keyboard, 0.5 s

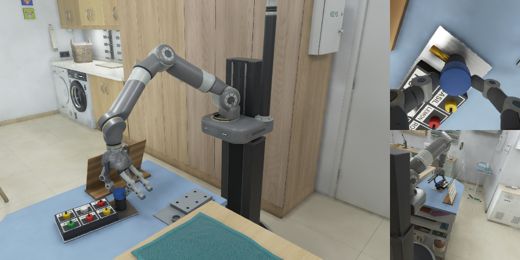R -317 641 1058, -1 100 0, 94 1 -33, 44, tips 0 -35 176, 30 123 159, 0 32 178, -30 123 159. Base. Camera 737, -1 34 94, 100 1 0

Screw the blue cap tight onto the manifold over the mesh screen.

> e53 x16 thumb 0 6 -2 index 0 -10 6 middle 0 -7 -2 ring 0 -10 7
